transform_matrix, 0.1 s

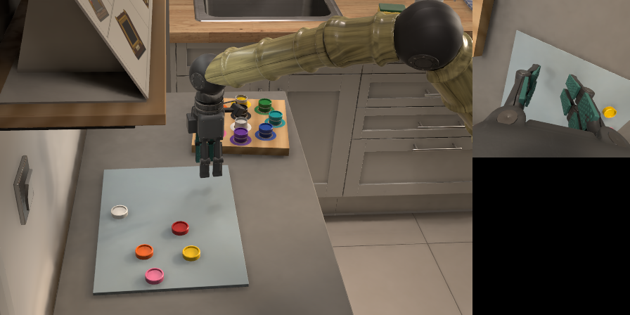R 708 -497 952, -1 -1 -100, 12 99 -1, 50. Camera 1083 715 1833, -28 -78 -56, -95 32 3
matrix: -0.993 0.118 -0.006 0.708 0.119 0.993 -0.009 -0.497 0.005 -0.010 -1.000 0.952; gripper: 0.050

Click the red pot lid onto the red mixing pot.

matrix: -0.996 0.084 0.000 0.741 0.084 0.996 -0.002 -0.458 0.000 -0.002 -1.000 0.952
